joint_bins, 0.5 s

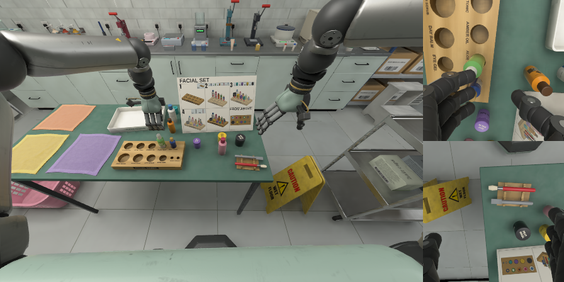R joints -41 139 51 110 -74 31 61, 495 -260 255, 0 0 -100, 0 100 0, 126, tips 0 -75 145, 23 74 147, 0 74 147, -23 74 147. L joints 116 25 -127 76 -71 29 -41, 628 233 159, -2 0 -100, 100 0 -2, 44, tips 0 31 145, 23 -30 146, 0 -30 147, -23 -30 146. Torso joints 712. Base. Camera 132 -2 615, 64 -2 -77, -2 -100 0

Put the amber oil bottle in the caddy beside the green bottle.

128 128 128 129 128 128 129 255 128 128 128 128 128 128 128 128 128 128 128 128 102 71 95 19 128 179 86 89 128 128 128 128 128 128 128 128 128 128 128 128 128 128 128 128
